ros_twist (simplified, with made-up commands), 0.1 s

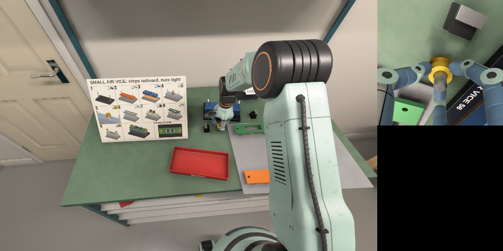R 551 -5 30, -1 -1 -100, 99 -16 -1, 27, tips 0 -21 146, 19 11 146, -19 11 146. Base. Head -5 52. Camera 44 203 700, 61 -5 -79, -9 -100 0

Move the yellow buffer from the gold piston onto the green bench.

twist: {linear: {x: 0.000, y: 0.000, z: 0.079}, angular: {x: 0.00, y: 0.00, z: 0.00}}
gripper: {position: 0.012}
thumb: {thumb_x: 0.000, thumb_y: 0.000, thumb_z: 0.000}
index: {index_x: 0.000, index_y: 0.000, index_z: 0.000}
middle: {middle_x: 0.000, middle_y: 0.000, middle_z: 0.000}
cmd_vel: {linear: {x: 0.000, y: 0.000}, angular: {z: 0.00}}
head: {pan: 0.00, tilt: 0.00}
